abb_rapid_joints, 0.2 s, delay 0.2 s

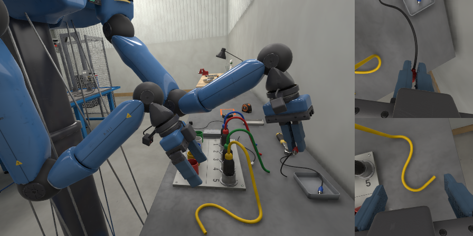R joints -36 -3 130 -15 -100 23, 433 -32 162, 50 5 -86, 11 -99 0, 94. L joints -15 37 83 -1 -103 80, 668 64 204, 29 -7 -95, 87 -41 29, 11. Torso joints 743. Base. Camera 551 -434 444, -36 88 -31, 93 35 -9
T_ROB_R: MoveAbsJ [-35.5,-2.5,129.7,-14.6,-100.0,23.3], vmax, fine, tool0;
T_ROB_R: g_MoveTo 94.0;
T_ROB_L: MoveAbsJ [-14.7,37.0,83.2,-0.6,-102.9,79.9], vmax, fine, tool0;
T_ROB_L: g_MoveTo 10.6;
Set_torso [743.2];
Set_base [0.0,0.0,0.0];

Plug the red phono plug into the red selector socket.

T_ROB_L: MoveAbsJ [-16.5,39.1,89.8,-2.9,-103.8,92.0], vmax, fine, tool0;
T_ROB_L: g_MoveTo 0.0;
Set_base [-0.1,0.1,0.0];
